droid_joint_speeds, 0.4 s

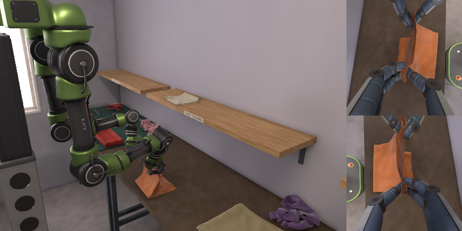R joints -10 -4 103 21 -110 3, 454 -72 910, 40 39 -83, 90 0 44, 0, tips 0 -5 146, 12 6 147, -12 5 148. L joints -13 -3 103 22 -110 6, 460 51 919, 41 -39 -83, -90 0 -44, 0, tips 0 6 146, 12 -6 148, -12 -7 147. Torso joints 747. Base. Camera -129 -1086 1607, 52 79 -33, 83 -55 0

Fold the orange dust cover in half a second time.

[0.06, 0.44, -0.76, 0.04, -0.07, -0.03, 1.00, 0.000, 0.000, 0.000, 0.000, 0.000, 0.000, 0.000, 0.000, 0.000, 0.09, 0.45, -0.81, 0.08, -0.05, -0.05, 1.00, 0.000, 0.000, 0.000, 0.000, 0.000, 0.000, 0.000, 0.000, 0.000, 0.000, 0.001, 0.000, 0.000]
